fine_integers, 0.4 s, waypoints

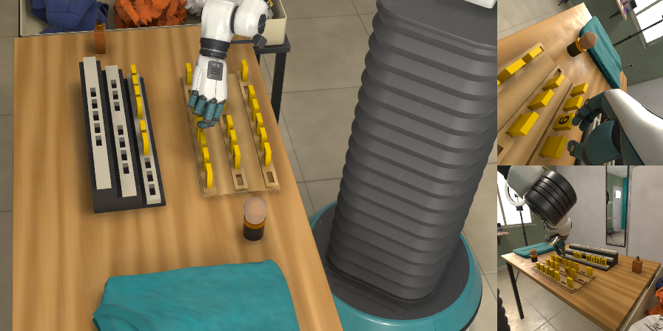R 360 -414 92, 19 -24 -95, 78 63 0, 20, tips 15 29 125, 23 64 125, 7 64 125, -10 40 66, -22 39 59. Base. Camera 1541 267 1322, -64 -30 -71, -48 87 6
35986,-41380,9164,12311,25826,-1946,2044,1473,2885,12462,2348,6426,12502,670,6434,12537,-979,4031,6596,-2153,3856,5906,0,0,0

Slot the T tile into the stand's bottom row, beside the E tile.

31837,-37757,9284,3498,28860,-402,2061,1482,2864,12466,2338,6331,12502,668,6438,12534,-981,4035,6614,-2131,3857,5907,-4,-34,-2
